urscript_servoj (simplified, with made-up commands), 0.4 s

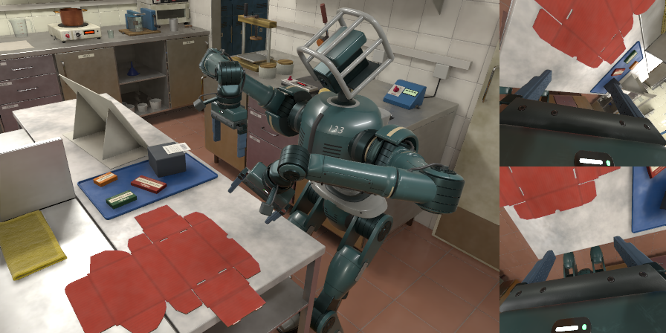R joints 127 28 -97 95 -57 98 -113, 407 -90 253, 0 0 -100, 0 -100 0, 110. L joints 114 47 -101 97 -51 67 -108, 479 113 192, 5 -58 -81, 43 -72 54, 110. Torso joints 343. Base. Camera 978 722 751, -54 -68 -50, -79 61 3
right: servoj([2.2157, 0.4868, -1.6857, 1.6538, -0.9871, 1.7146, -1.9651])
right: rq_move(0)
left: servoj([1.9980, 0.8281, -1.7633, 1.6877, -0.8876, 1.1648, -1.8919])
left: rq_move(0)
set_torso([0.343])
set_base([0.000, 0.000, 0.0000])

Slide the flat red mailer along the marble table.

right: servoj([2.2149, 0.4871, -1.6861, 1.6552, -0.9880, 1.7132, -1.9645])
left: servoj([2.0567, 0.7798, -1.7465, 1.6547, -1.1508, 1.4428, -2.1199])
